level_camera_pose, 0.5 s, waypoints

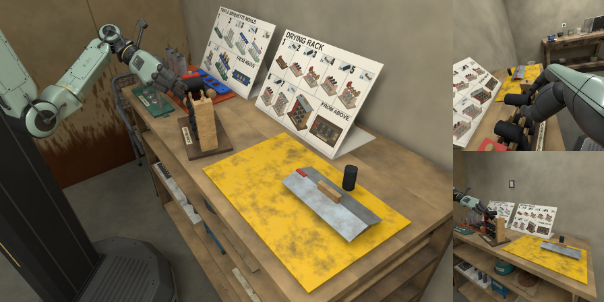R -184 446 944, 71 69 14, 26 -8 -96, 13, tips 19 35 148, 20 80 150, 8 54 76, -14 51 68. Base. Camera 656, -6 61 79, 100 9 0
R454611486571569514526492404013t500500500i500500500m500500500r500500500 B500500500

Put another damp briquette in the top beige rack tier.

R453615487572567515526493404000t502514496i502485496m500499501r500499501
